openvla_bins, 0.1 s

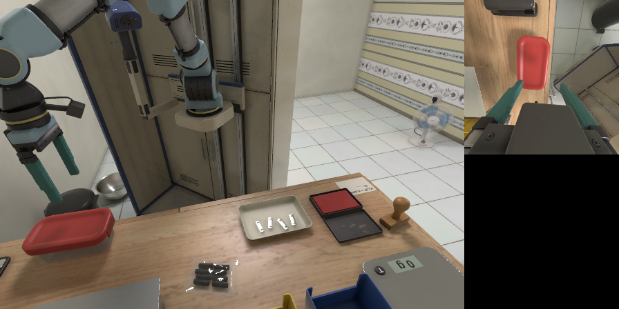R -352 59 505, 6 84 55, -16 -53 83, 79. Camera 474, -6 -83 -55

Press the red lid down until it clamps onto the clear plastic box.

129 127 128 128 128 128 253
